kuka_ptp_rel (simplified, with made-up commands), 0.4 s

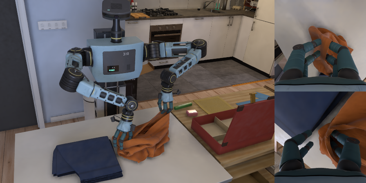R joints 92 19 -116 99 72 -78 -45, 464 -95 840, 22 -27 -94, -60 72 -34, 45, tips 18 -28 131, 19 33 131, -19 36 131, -19 -28 131. L joints 114 62 -126 135 -93 72 70, 342 207 911, 0 0 -100, 100 0 0, 0, tips 19 8 128, 19 -3 127, -19 -5 128, -19 7 129. Torso joints 695. Base. Camera 1398 -405 1677, -82 34 -47, 36 93 4

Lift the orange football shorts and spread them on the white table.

R: PTP_REL {A1 2.91, A2 0.79, A3 2.23, A4 2.69, A5 2.70, A6 -2.88, A7 0.01}
R: GRIP(46.6)
R: SET_thumb({thumb_x 0.0, thumb_y -1.1, thumb_z 0.0})
R: SET_index({index_x 0.0, index_y -1.7, index_z 0.5})
R: SET_middle({middle_x 0.0, middle_y -7.3, middle_z 0.0})
R: SET_ring({ring_x 0.0, ring_y -2.3, ring_z -0.1})
L: PTP_REL {A1 0.08, A2 0.04, A3 0.04, A4 0.04, A5 0.08, A6 0.07, A7 -0.02}
